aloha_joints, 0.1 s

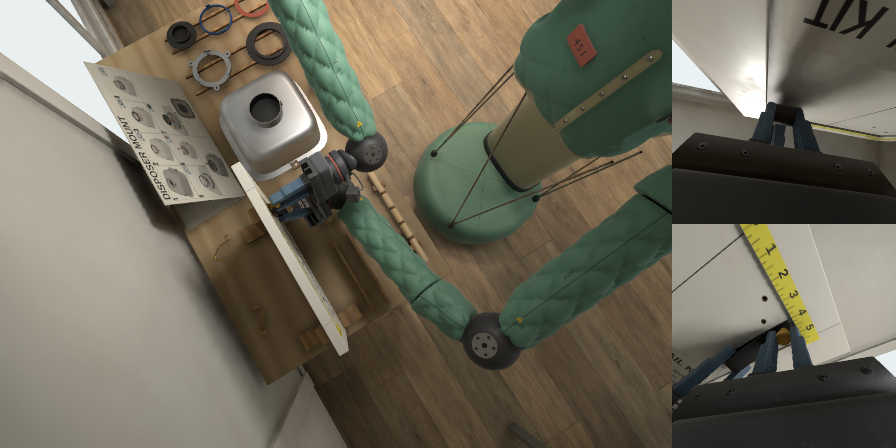R joints 105 34 -130 126 -10 -90 -131, 782 -111 386, 100 0 0, 0 -28 96, 18. L joints 63 16 -102 91 -74 -97 107, 787 -112 300, 70 0 71, 0 100 0, 25. Torso joints 783. Base. Camera 769 112 1261, -7 -14 -99, -86 51 -1
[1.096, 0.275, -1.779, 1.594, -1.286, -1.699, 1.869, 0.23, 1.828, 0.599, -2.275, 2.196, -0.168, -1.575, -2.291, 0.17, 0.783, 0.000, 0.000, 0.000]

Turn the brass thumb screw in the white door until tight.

[1.097, 0.277, -1.780, 1.596, -1.286, -1.698, 1.868, 0.00, 1.705, 0.671, -2.126, 2.196, -0.222, -1.549, -1.945, 0.00, 0.783, 0.000, 0.000, 0.000]
